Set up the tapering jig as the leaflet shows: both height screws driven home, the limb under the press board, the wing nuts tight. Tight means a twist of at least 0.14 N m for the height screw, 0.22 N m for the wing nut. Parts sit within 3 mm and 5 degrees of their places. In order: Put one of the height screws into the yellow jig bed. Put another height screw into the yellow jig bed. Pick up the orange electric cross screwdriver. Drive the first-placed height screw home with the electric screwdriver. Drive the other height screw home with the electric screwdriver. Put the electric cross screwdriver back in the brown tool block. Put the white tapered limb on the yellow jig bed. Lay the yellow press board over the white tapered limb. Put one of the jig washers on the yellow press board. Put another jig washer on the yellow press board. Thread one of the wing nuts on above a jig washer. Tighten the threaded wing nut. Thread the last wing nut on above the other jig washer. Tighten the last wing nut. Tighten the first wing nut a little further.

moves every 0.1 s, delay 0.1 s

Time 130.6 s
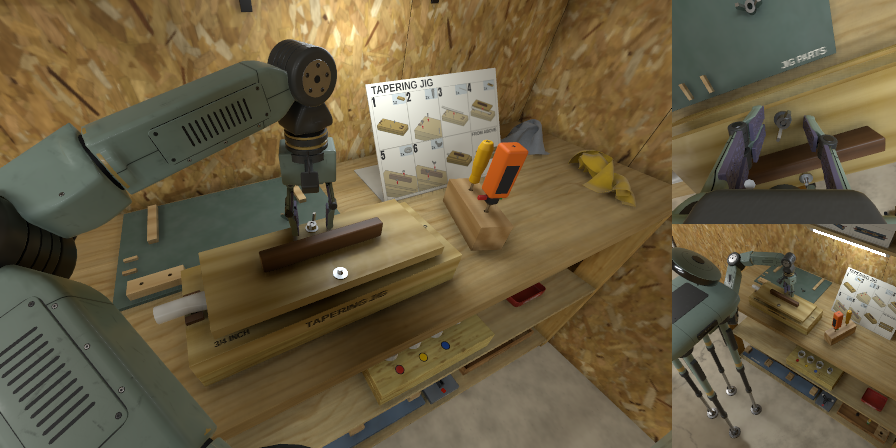C541 R491589351500600500595500532050e426546291

R500500500500444499500e501490494
R500500500500443499500e499501499
R499500501500444500500e500501500
R499500501500445500500e500503502
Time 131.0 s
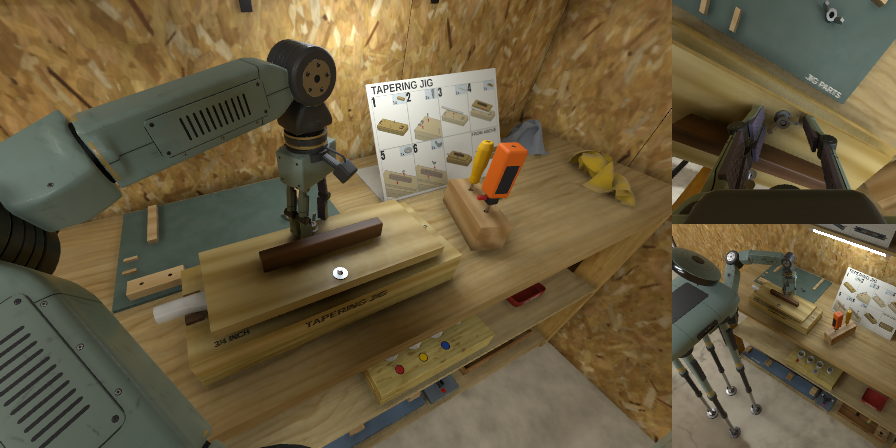C541 R491588351501600500551500586050e427544289

R500500500500443500500e500497498
R500500500500443500500e500500500
R499500500500443500500e500499499
R499500501500443500500e499501500
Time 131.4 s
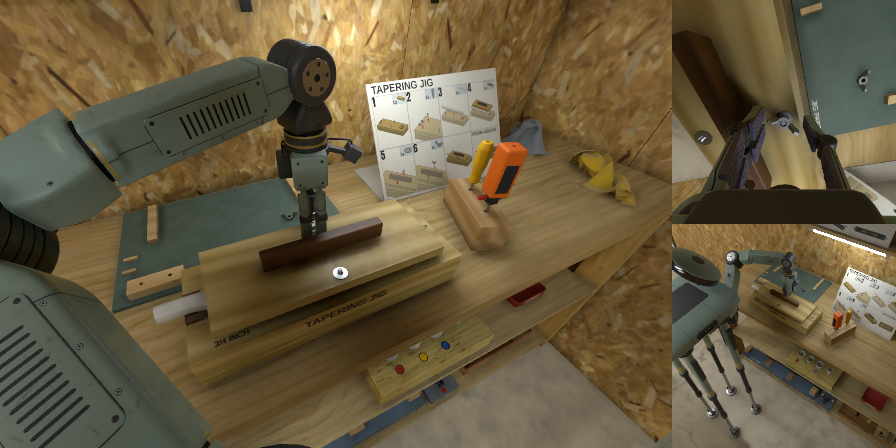C541 R491588351500600500471500596050e427544289

R499500500500443500500e499502501
R500500500500444500500e500500500
R500500500500444500500e499502500
R499500499500444500500e500498498
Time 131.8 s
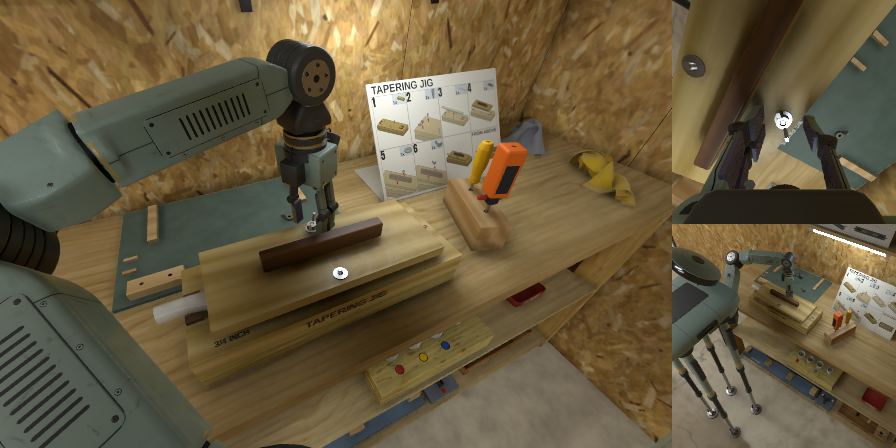C541 R490589351500600500410500544050e426544289

R500500499500443500500e499500499
R500500499500444500500e500499499
R500500500500444499500e500501500
R499500500500444500500e499502500
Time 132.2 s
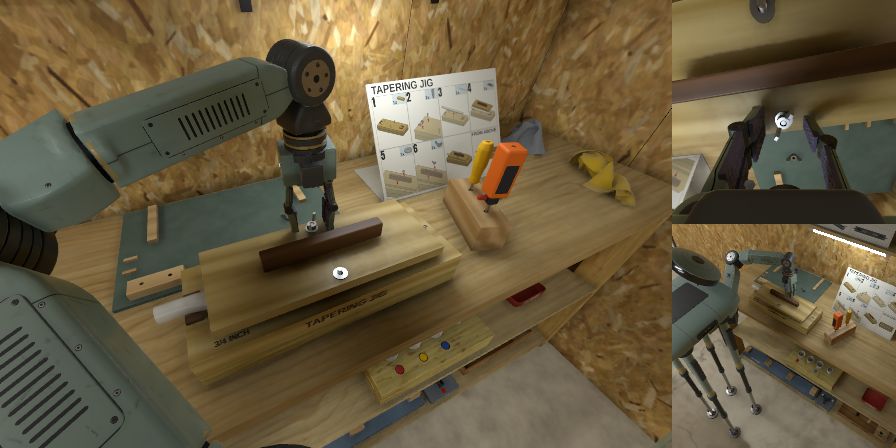C541 R490589351500600500407500463050e426544289

R500500499500444500500e500499500
R501500499500443500500e500502502
R500500499500444500500e501497498
R500500500500445499500e500499499
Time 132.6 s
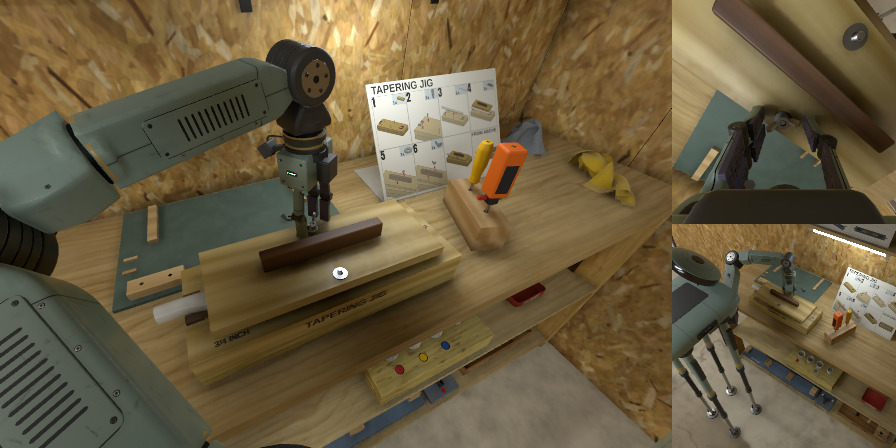C541 R490589350500600500465500406050e426544289

R500500500500444499500e502494498
R501500500499447500461
R500500500499466500500
R501499500500486500500
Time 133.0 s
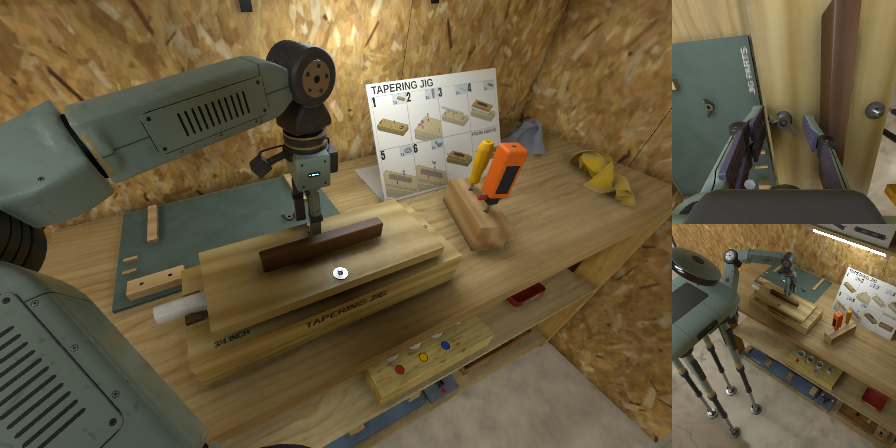C541 R490589350500600500540500408047e427541287

R500500500
hold
hold
hold
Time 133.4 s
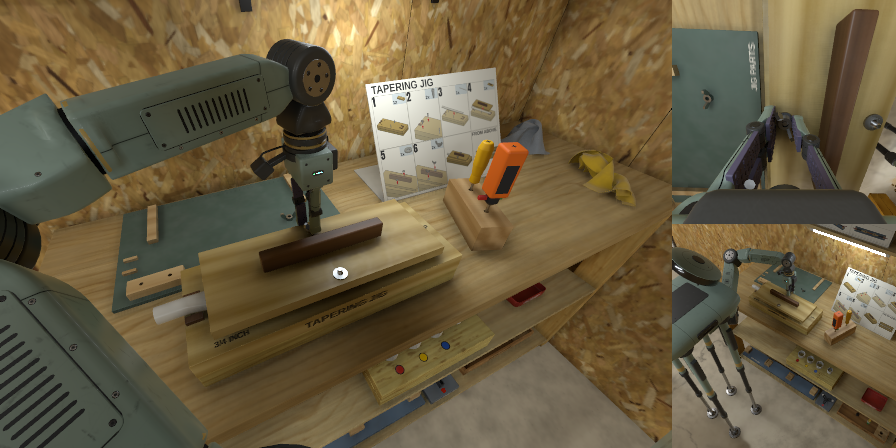C541 R490589351500600500545500411017e428539286

R499499499500524500500
R499499499500547500500e493523511
R499499499500558500495
R499500500500559500500
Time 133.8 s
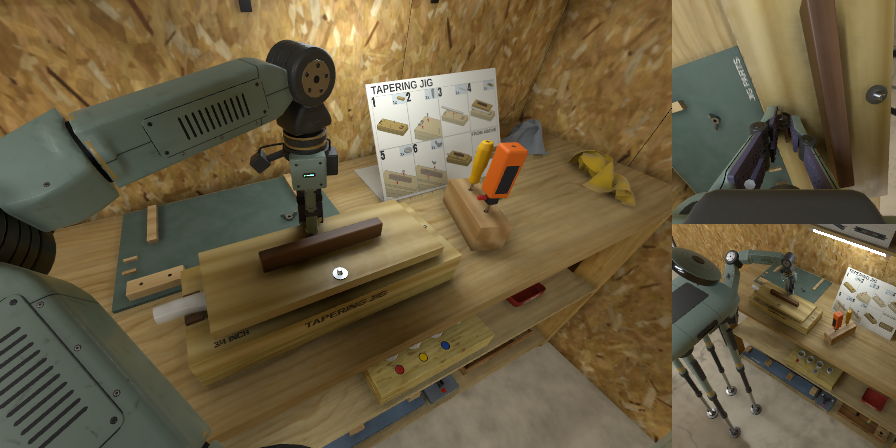C541 R491589350500600500504500400015e426543288

R499500500500559500500
R499500500500557500500e498514506
R499500500501558500500e499508503
R499500501501558500500e500499499
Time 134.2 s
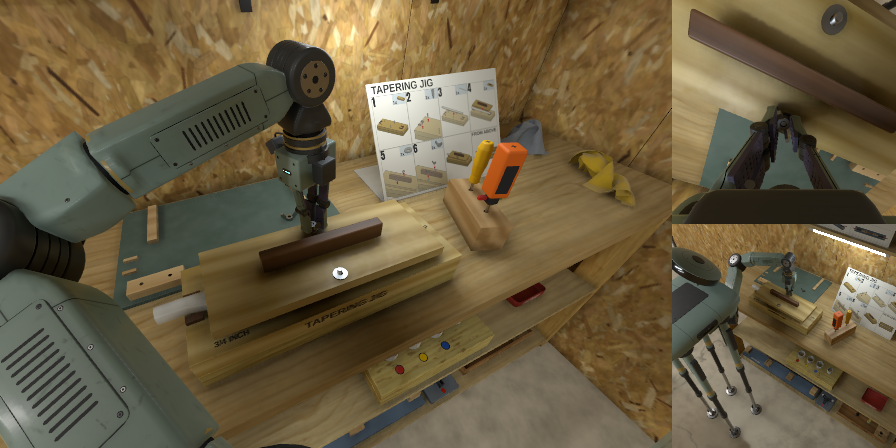C541 R490589350500600500421500439015e425552293

R499500501500558500500
R499500501500557500500e500499499
R499500501500559500500
R500500501501557500500e500498499
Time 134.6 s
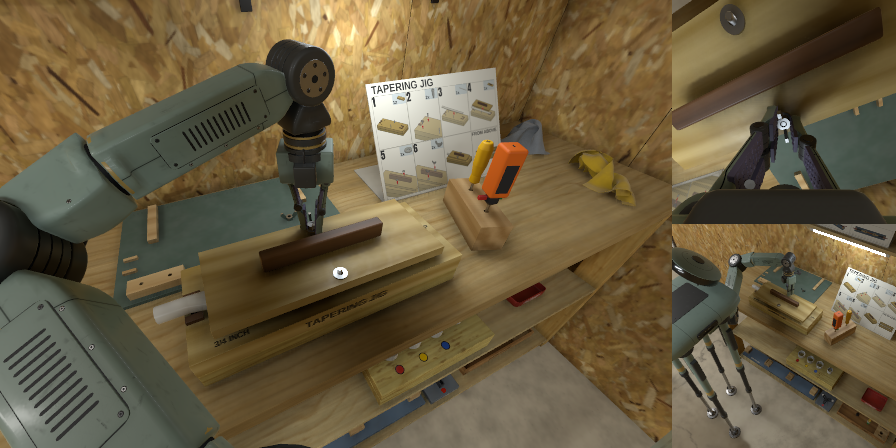C541 R490589351500600500400500509015e425553293

R500500501500557500500e500500500
R500500501500557500500e500498499
R500500501500558500500e500500500
R500500501500553500500e500496498
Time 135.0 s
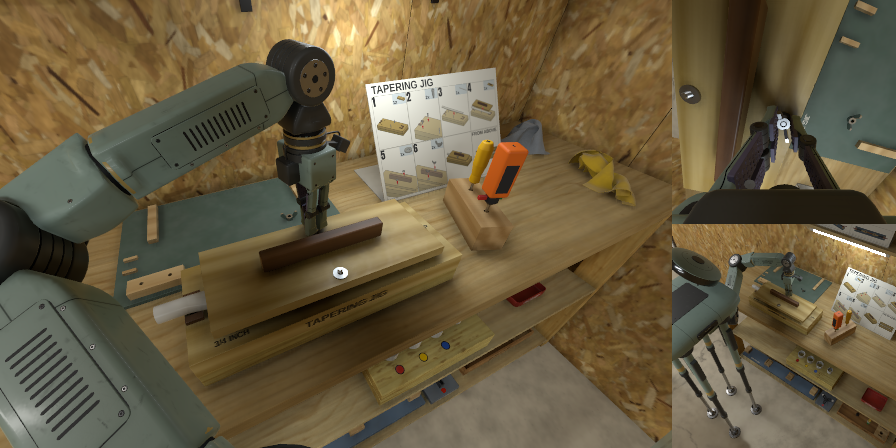C541 R490589351500600500441500581015e425553293

R500500501500534500500
Re500497498
hold
R500500501500500500500
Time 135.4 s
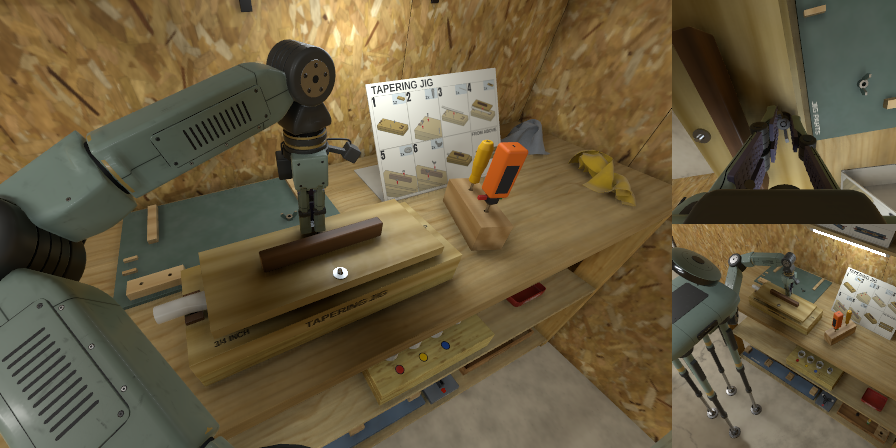C541 R490589351500600500477500597015e425552293

hold
hold
R500500500500500500500
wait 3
R500500500500500500521
hold
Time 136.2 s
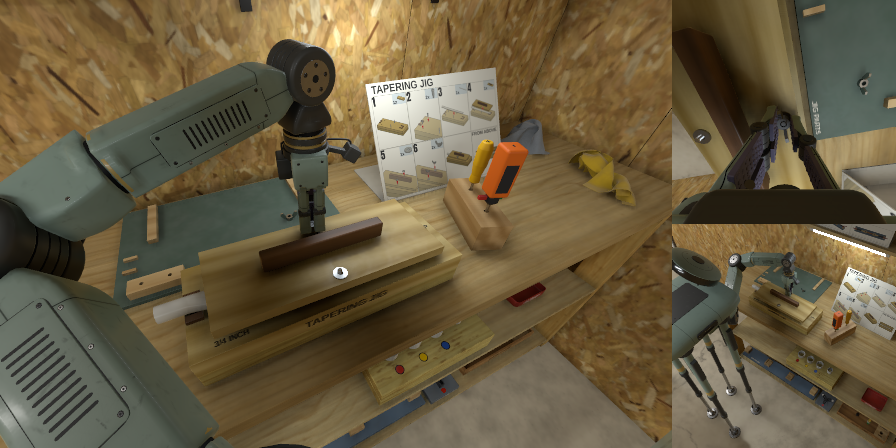C541 R490589351500600500478500598015e425551293

hold
hold
hold
hold
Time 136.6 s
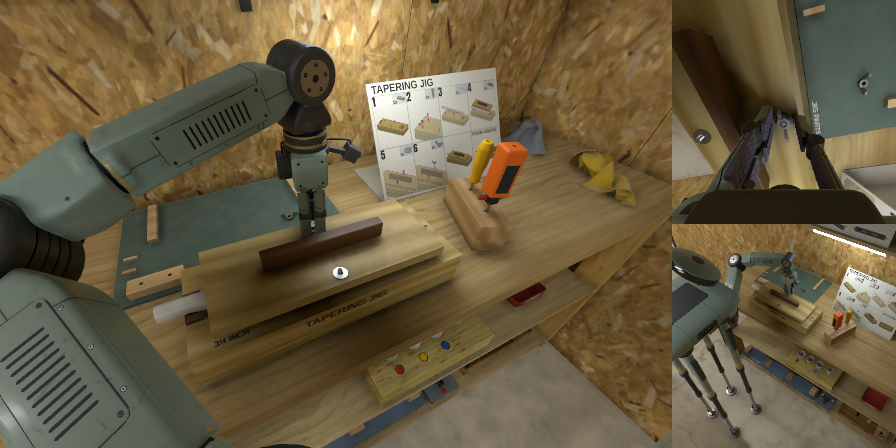C541 R490589351500600500478500598034e425551293

hold
hold
R500490500500499500500
R500480502
R499476511
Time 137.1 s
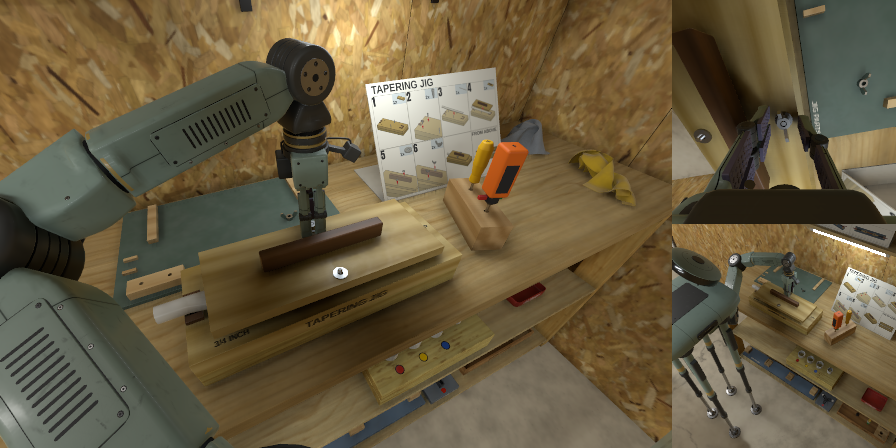C541 R490587351500600500478500597036e426551293

R497479522500499500497
R492493535
R487508543501498500500
R483519544501498500500
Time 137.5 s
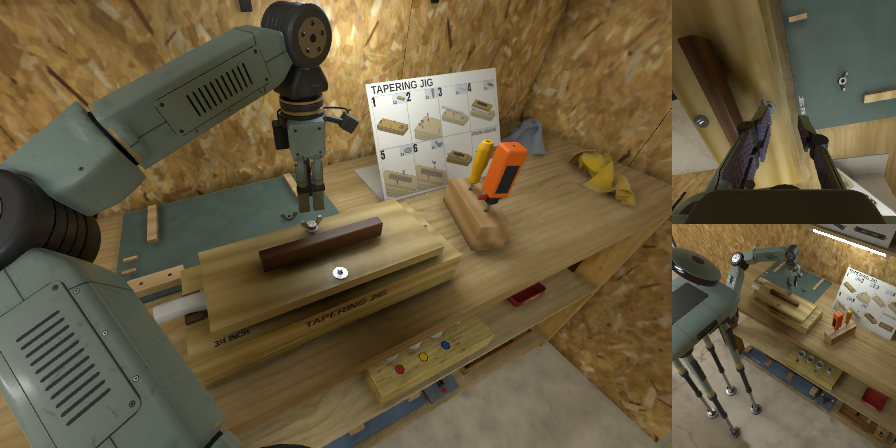C541 R489579360500600499476501597036e431548297

R481523542501498500497
R478528539501498501500
R477531535501498501500
R478535529502498501500
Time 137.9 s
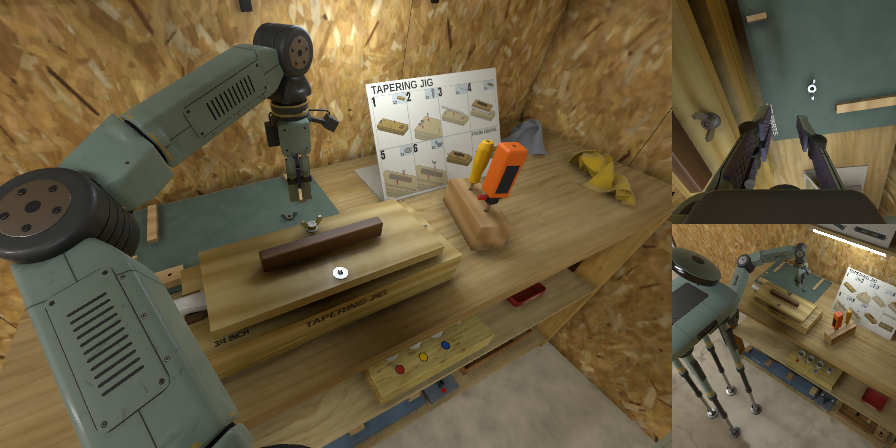C541 R481588377501600499473501596033e435553304

R481535522502498500500
R487531514501499500500
R493523507
R498513502
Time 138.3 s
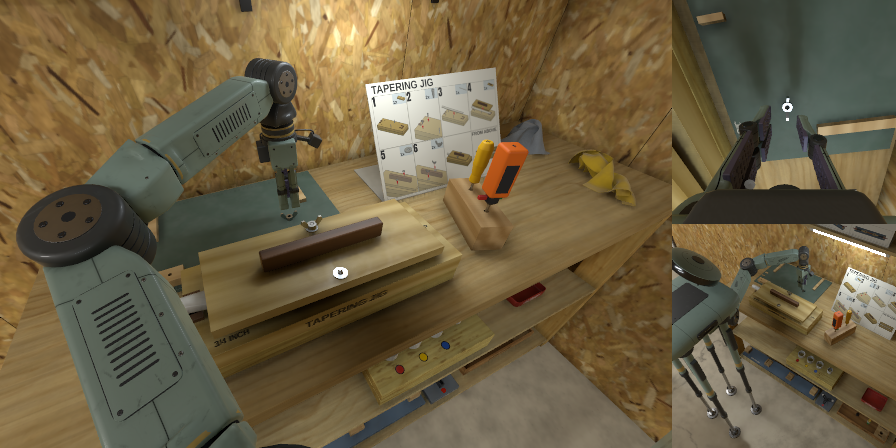C541 R473602387501600499471501596033e435560307

hold
hold
hold
hold
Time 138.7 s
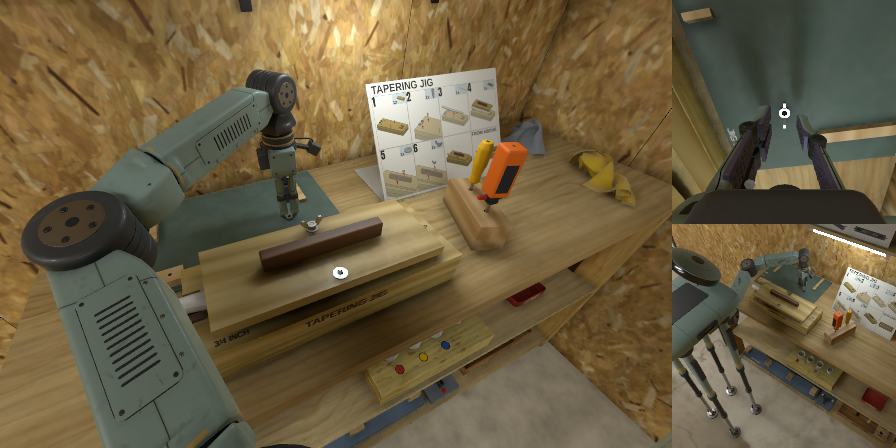C541 R473605387500600500471500596033e434561307

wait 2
R500499500500480500500
R500499500500461500500
R500499500500454500500
R500499500500452500500
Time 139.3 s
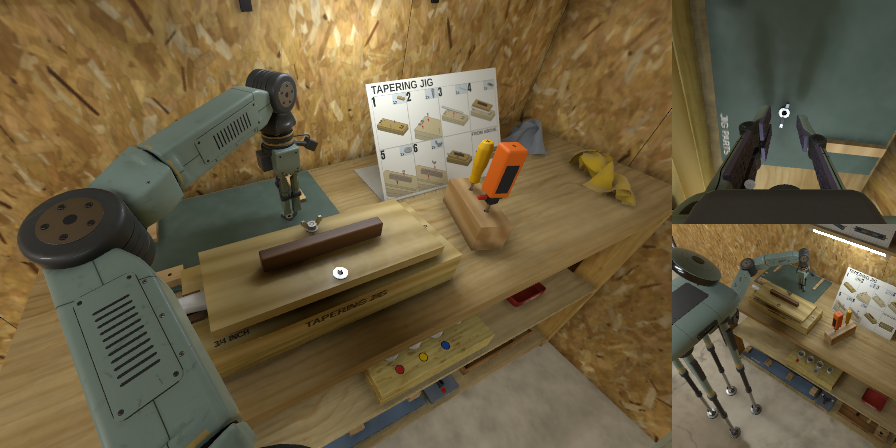C541 R473605387500600500439500579033e434560307

R500499500500452500500
R500499500500452500500
R500498500500452500500
R499499500500453500500
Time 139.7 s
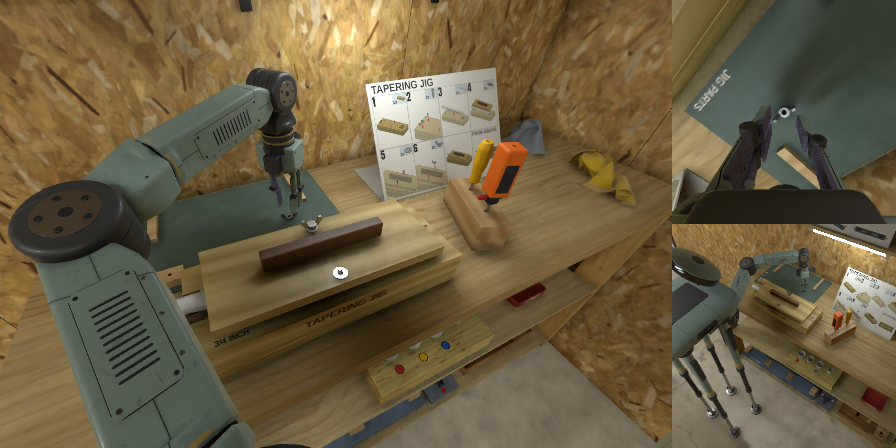C541 R473605387500600500402500521033e435557306

R500499500500453500500
R500499500500451500500
R500500500500452500500
R500501500500452500500
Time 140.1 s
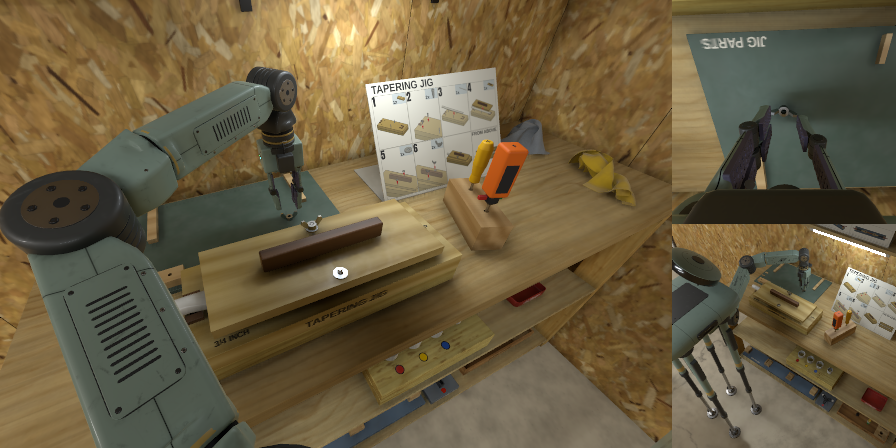C541 R473604387500600500412500453033e435554306

R500501500500453500500
R500500500500453499500e501496499
R500501500500453500500
R500501500500452500500
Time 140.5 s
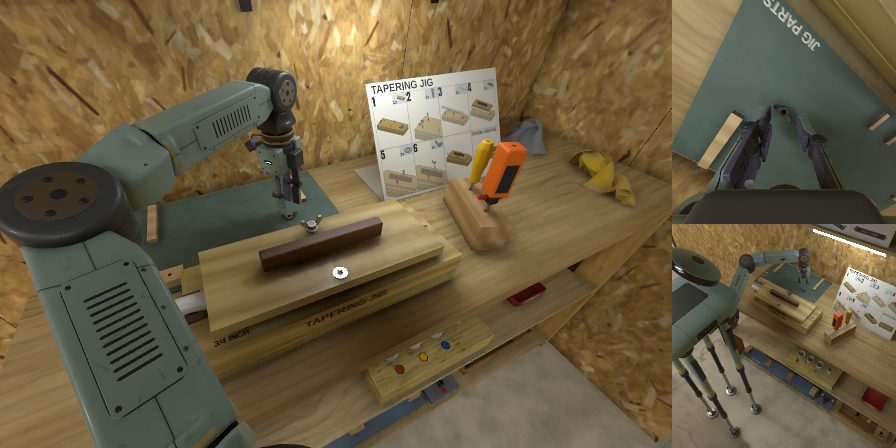C541 R473605387500600500470500404033e436551305

R501501500500453500500e501497499
R500502500500458500500e498506501
R499502500500473500500
R499501500500489500500
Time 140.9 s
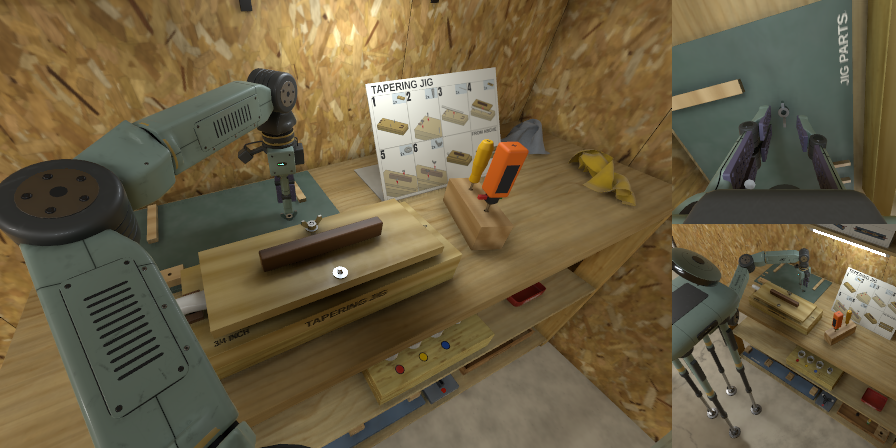C541 R473605387500600500525500403033e436550305

hold
hold
hold
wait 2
R501509501
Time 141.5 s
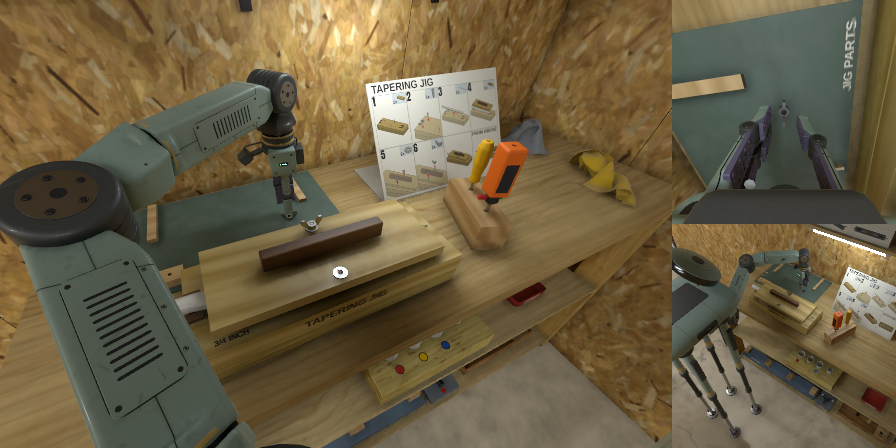C541 R473605387500600500529500404033e436551305

R501518501
R500522500
R500519500
R500511500
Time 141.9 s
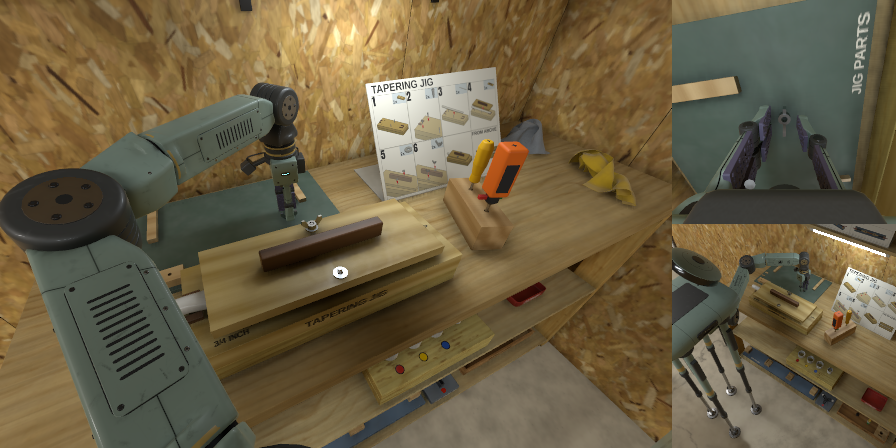C541 R473612387500600500529500404033e435553305

hold
R500500500
R500500500500500500467
hold
hold
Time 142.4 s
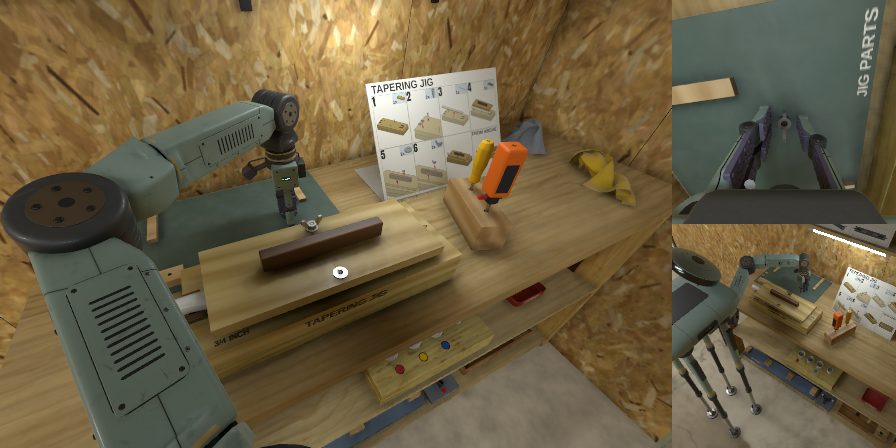C541 R473614388500600500529500404033e435555306

hold
hold
hold
hold
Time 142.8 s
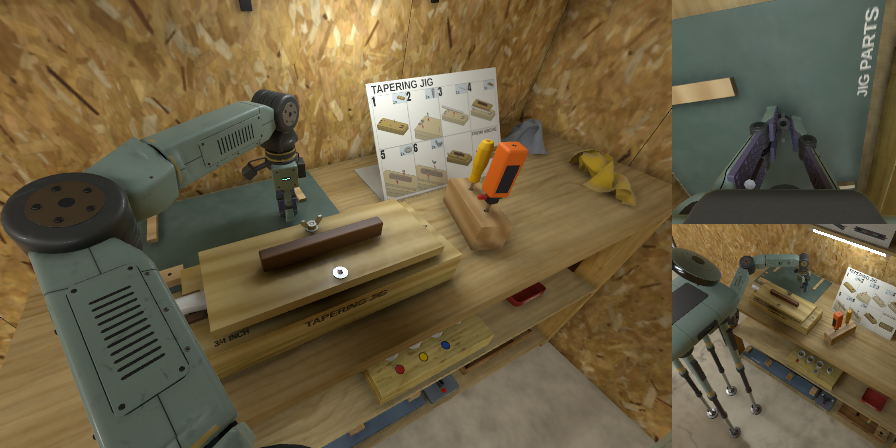C541 R473614388500600500529500404015e435554305

hold
hold
hold
R501485497500501500500
R503470493500502500500
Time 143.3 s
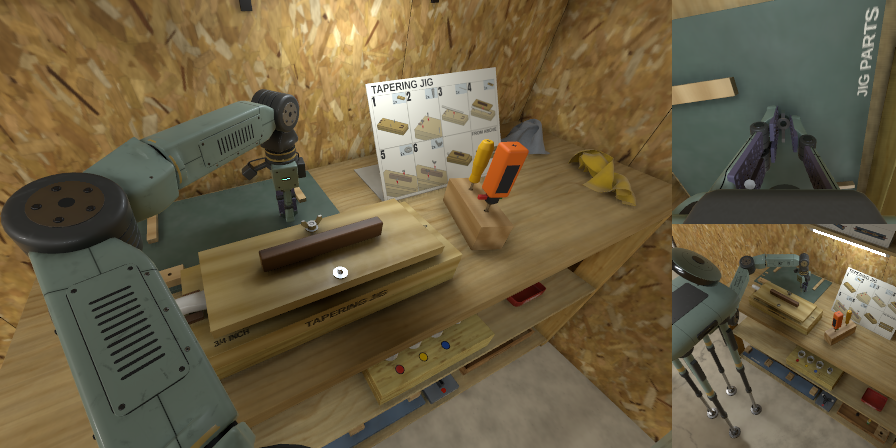C541 R473614388500600500529500404015e435554305

R508458484500504500500
R512458475500505500500
R516459467500507500500e493482482
R518463462499508499500e490494485
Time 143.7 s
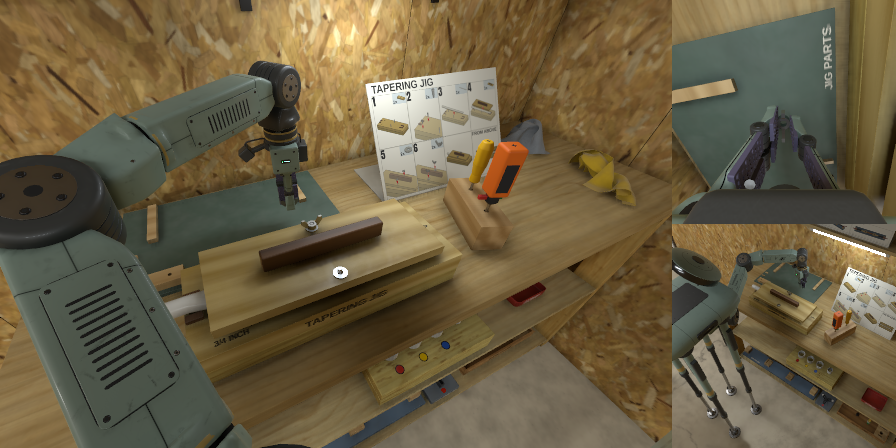C541 R476599381500600501524501403015e435546301

R519467459499508499500e490495485
R520470457498508500500e493490484
R521471455499509500500
R521475455499509500500
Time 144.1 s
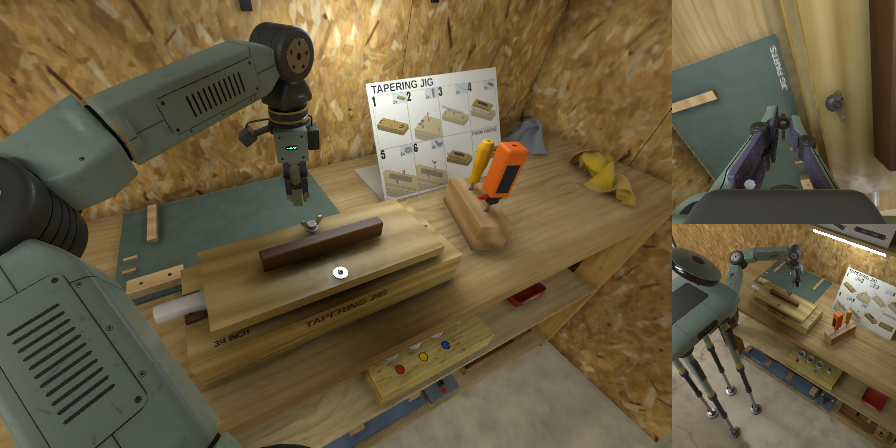C541 R484584364500600501513501401015e431542293

R522478453499508500500
R523480451498508500500
R524485451498508499500e496493486
R523492451499507499500e495497488
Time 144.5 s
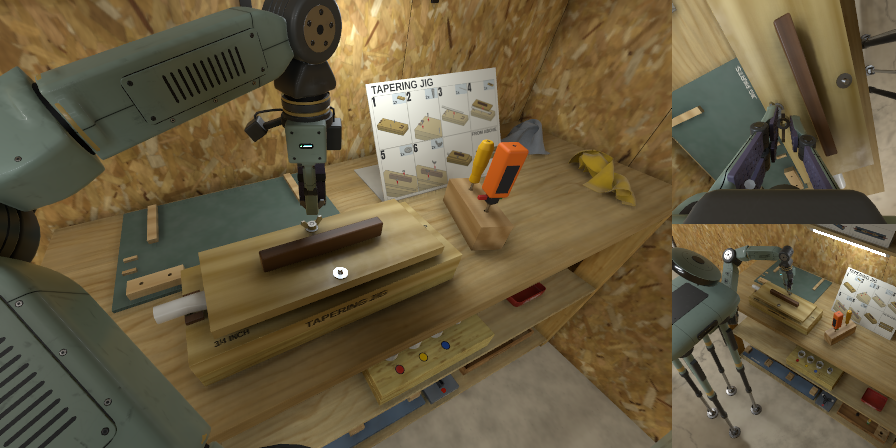C541 R493574345499600501500501400015e429536285

R521506456499506499500e494501490
R518517462499505500500e494503493
R512523475
R506522489499501499500
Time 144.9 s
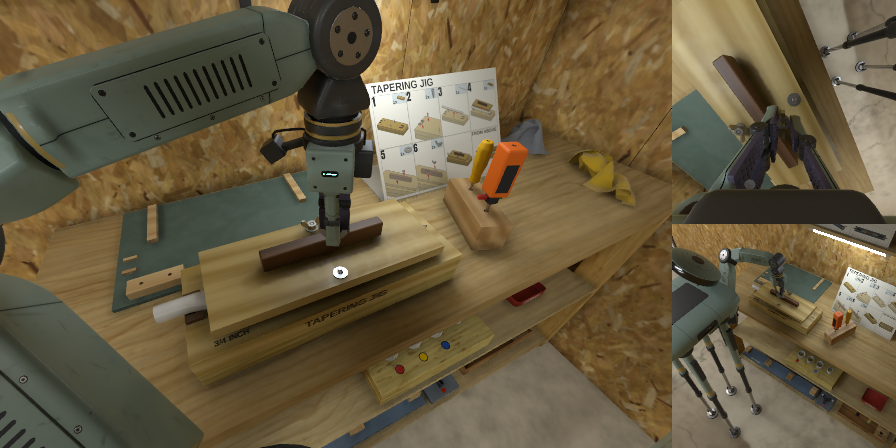C541 R502576326500600501491501400015e427535280

R501514497
R500505500
hold
hold
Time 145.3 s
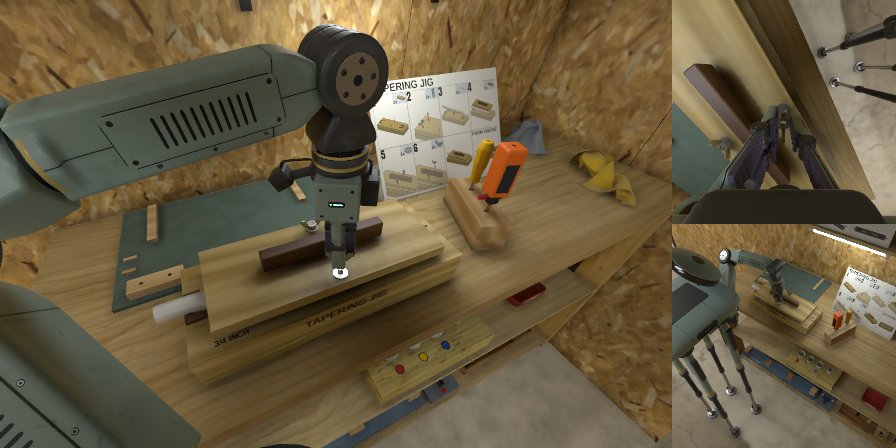C541 R503582323500600500490500400015e425537280

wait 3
R500501500500497500500
R500503500500492500500
R500505500500489500500
R501506500500487500500e500499500
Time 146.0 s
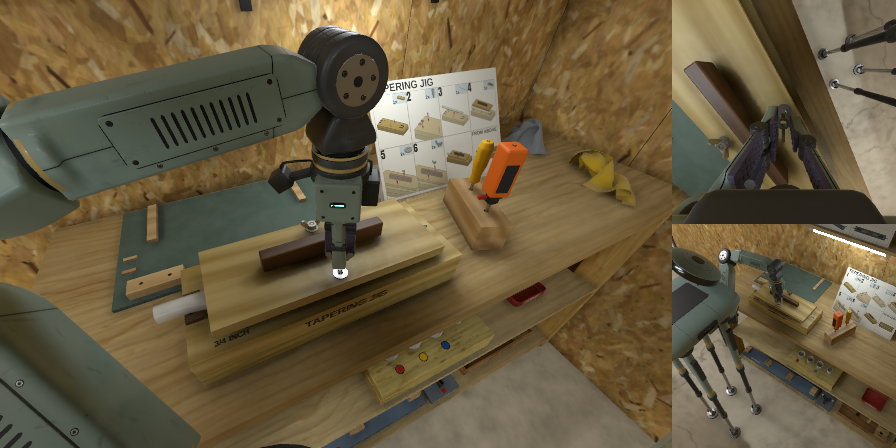C541 R503582324500600500496500400015e425537279

R501506500500488500500e498506505
R501506500500491500500e498509507
R500505500500495500500e498508505
R500505500500498500500
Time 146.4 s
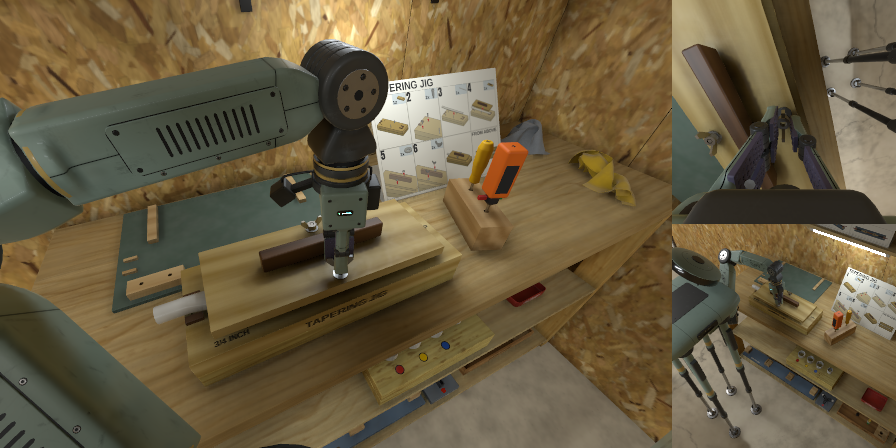C541 R503585323500600500512500401015e425538280

R500505500
R500506500
R500505500
hold
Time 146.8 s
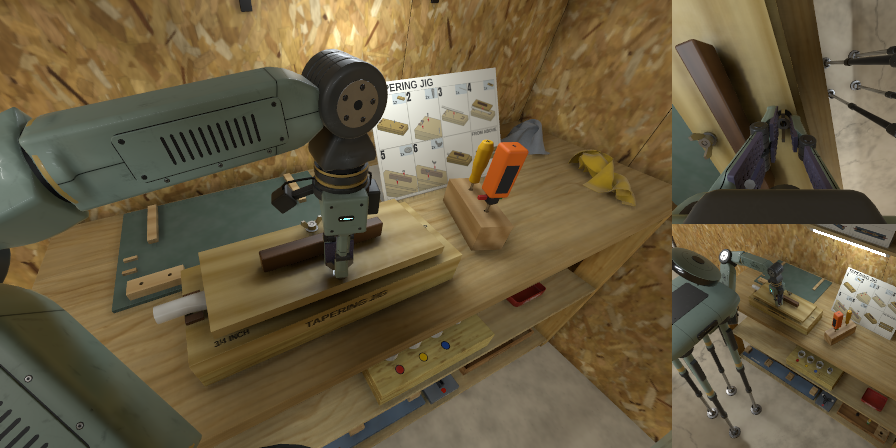C541 R503587323500600500514500401015e424539281

R500500500
hold
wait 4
R500500500500524500506
R499500500500549500500
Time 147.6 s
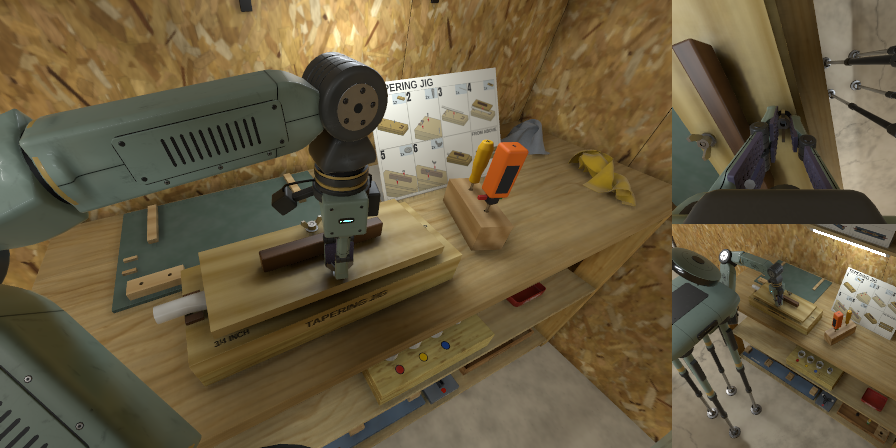C541 R503587323500600500514500401015e424539281

R499500501500559500500e496537526
R500500501500560500500e499526519
R500500501500560500500e500511508
R500500500500561500500e500504502
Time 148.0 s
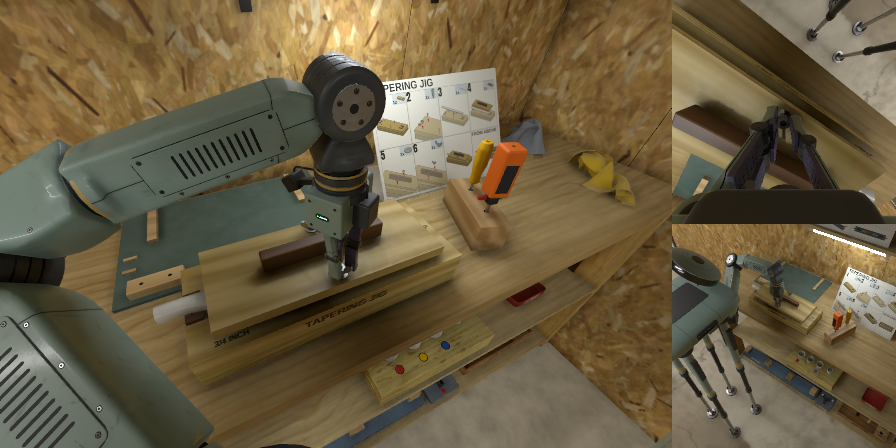C541 R503587323500600500431500428015e423552290

R500500500500560500500e500500500
R500500500500560500500e500498499
R500500500500561500500e500500500
R500500501500561500500e500500500
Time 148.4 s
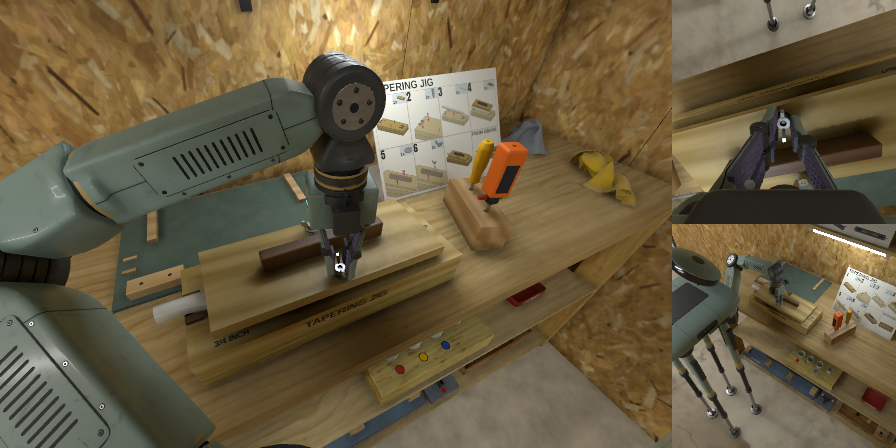C541 R503587324500600500400500496015e423552290

R500500500500560500500e500498499
R501500500500561500500e500502502
R501500500500560500500e500503502
R501500500500560500500e500499499
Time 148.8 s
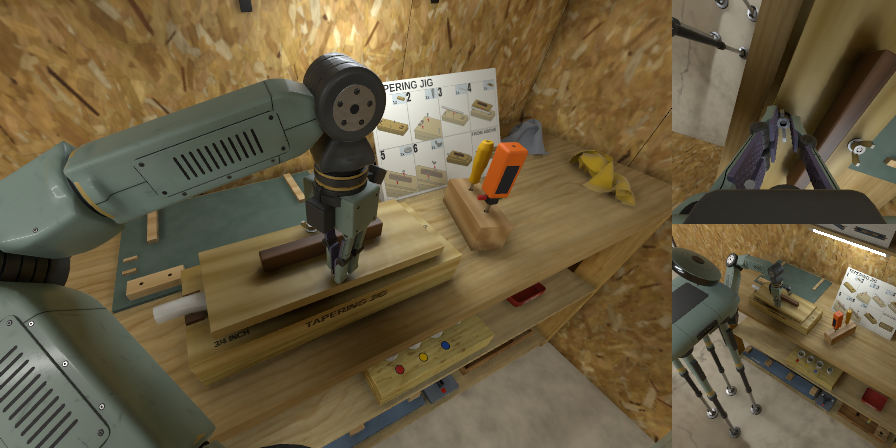C541 R503587324500600500434500576015e423552290

R501500500500560500500e500495497
R501500500500561500500e500501501
R501500500500561500500e500503502
R500500500500560500500e500501501
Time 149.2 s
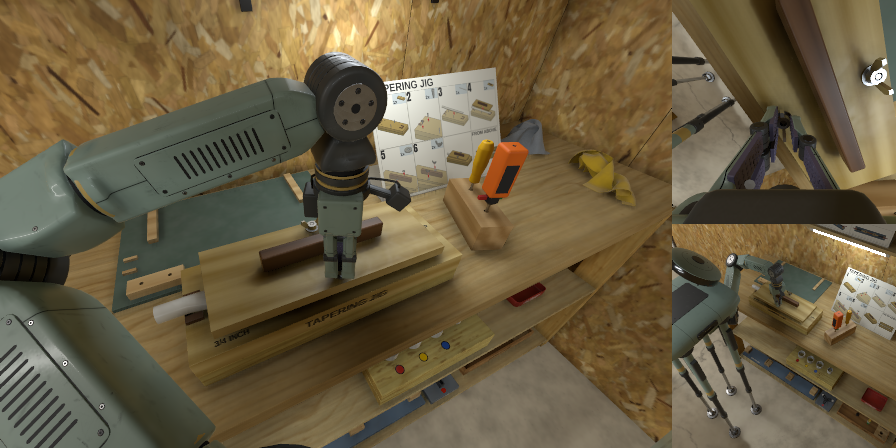C541 R503587324500600500517500599015e423552290

R500500500500562500500e500498499
R500500499500561500500e500499499
R500500499500560500500e500501500
R500500499500560500500e500499499
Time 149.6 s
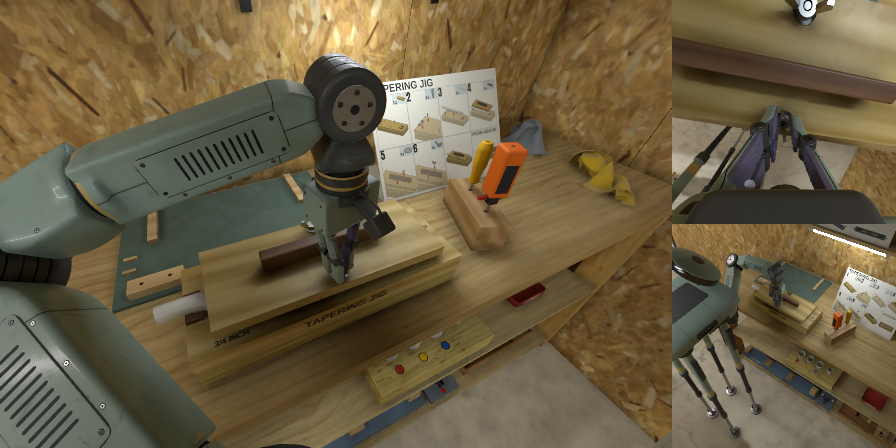C541 R503588324500600500587500549015e423552290

R500500499500561500500e500500500
R500500500500560500500e500501501
R500500500500562500500e501511508
R500500500500558500517e501508506
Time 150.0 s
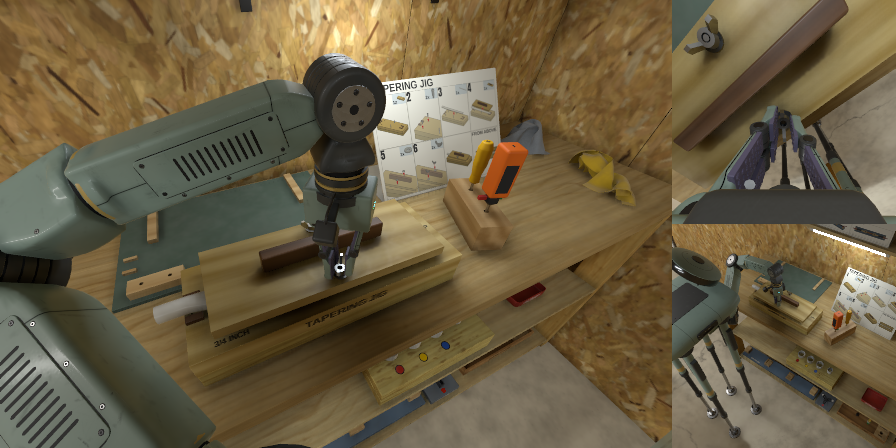C541 R503588323500600500594500465015e423552290

R500500500500536500500e500500500
hold
R500501499500502500500
hold
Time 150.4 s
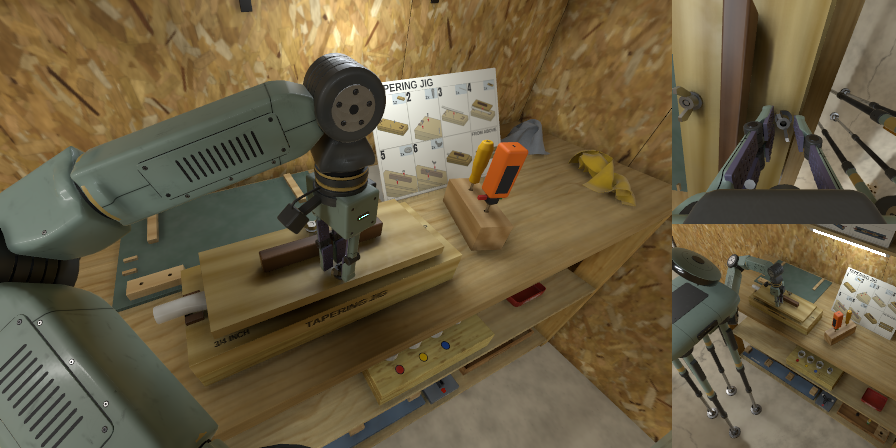C541 R503588323500600500561500421030e423554291

hold
R500499500500496500518
R500499500500477500500
R500500501500456500500
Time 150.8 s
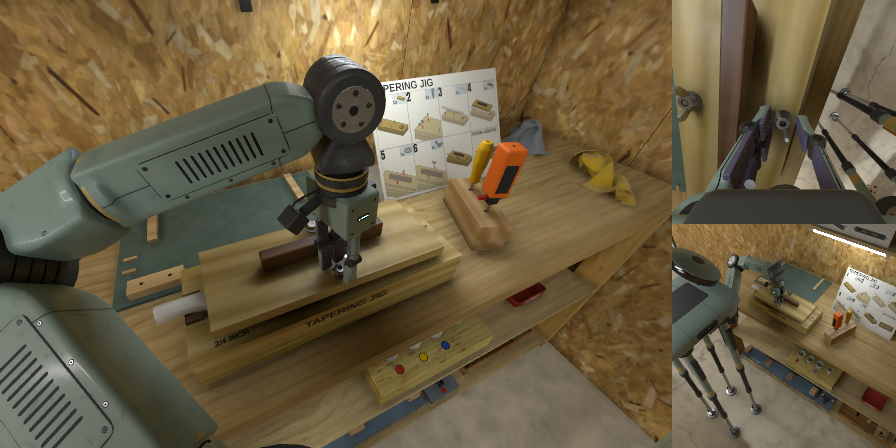C541 R504588323500600500563500422033e423554291

R500500500500446500500e502468478
R500500500500443500500e502478484
R500500500500444500500e501492494
R500500501500444500500e501498499
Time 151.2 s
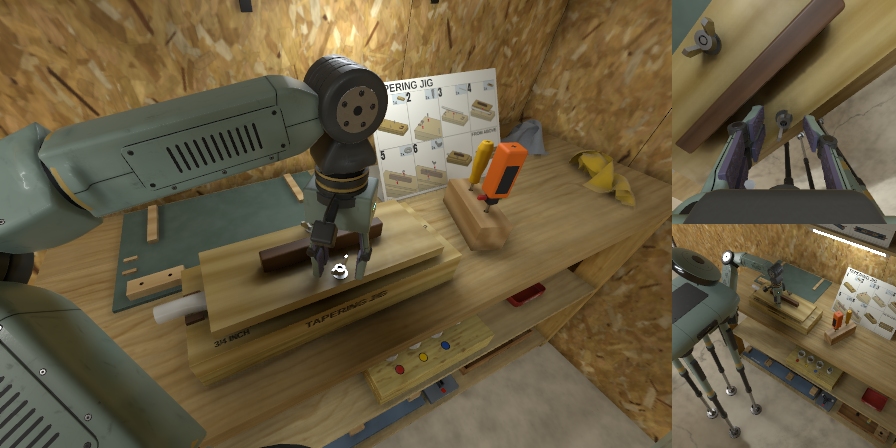C541 R503588323500600500598500482050e424543284

R500500501500444500500e500501501
R500500501500443500500e500503502
R500500501500443500500e499503502
R500500500500444500500e499502501
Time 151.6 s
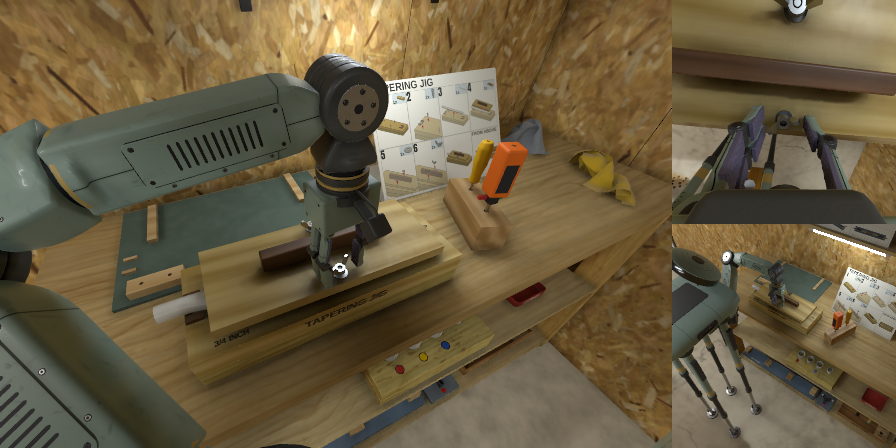C541 R503588324500600500580500560050e424543284

R500500500500444500500e500499499
R500500500500444500500e500497497
R500500500500443500500e499499499
R499500500500444500500e499501500
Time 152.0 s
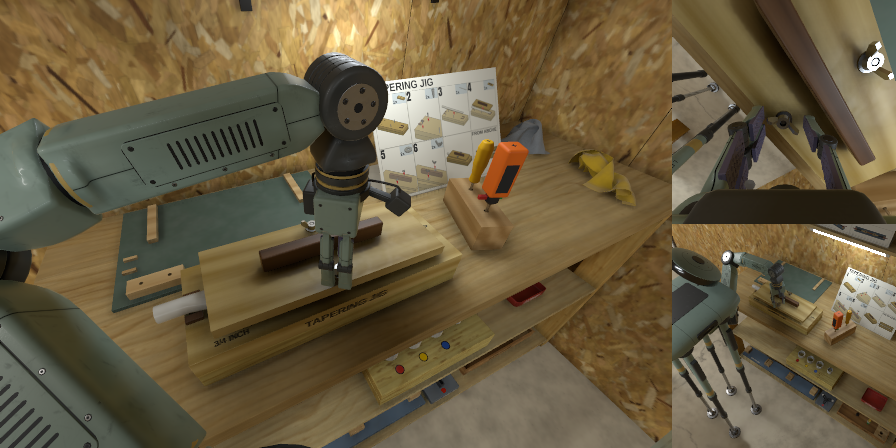C541 R504587324500600500509500600050e424543284

R499500500500444500500e499499498
R499500500500445500500e499501499
R500500500500444500500e499502501
R500500500500442500500e499503502
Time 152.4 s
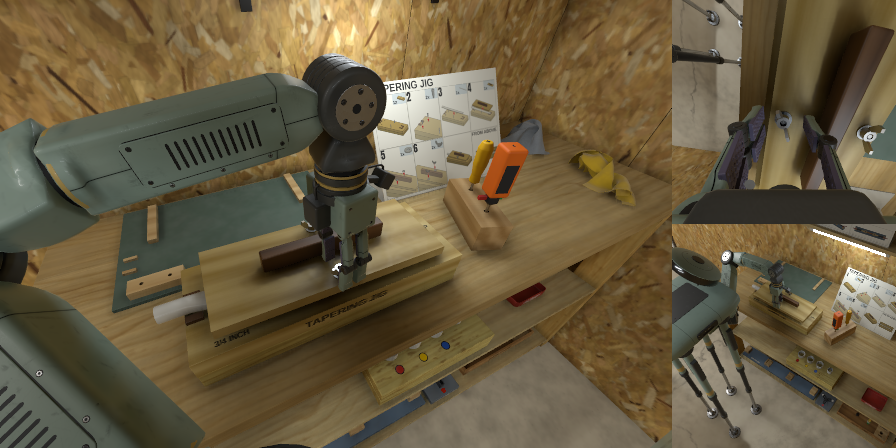C541 R503588324500600500434500575050e424543284

R500500500500444500500e500502501
R500500500500443500500e500499498
R500500500500444500500e500497497
R500500499500444500500e500499499
